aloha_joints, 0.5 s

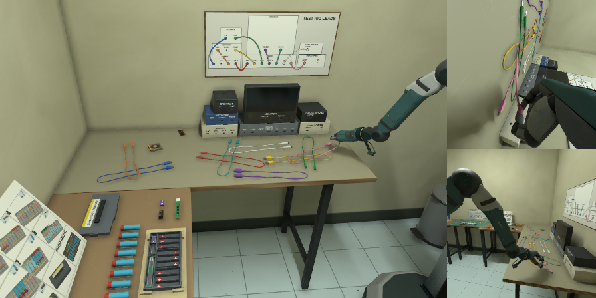R joints 60 41 117 -42 -67, 350 -548 884, -17 -81 -56, 98 -22 3, 4, tips 17 33 107, 18 59 109, 6 45 63. Torso joints 606. Base. Camera 1087 761 1633, -10 -85 -51, -99 11 2
[1.044, 0.708, 2.037, -0.729, -1.165, 0.05, 0.017, 0.033, 0.107, 0.018, 0.059, 0.109, 0.006, 0.045, 0.063, 0.606, 0.000, 0.000, 0.000]

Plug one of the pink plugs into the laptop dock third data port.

[1.027, 0.719, 1.968, -0.645, -1.149, 0.00, 0.019, 0.050, 0.097, 0.022, 0.042, 0.097, 0.006, 0.045, 0.063, 0.606, 0.000, 0.000, 0.000]
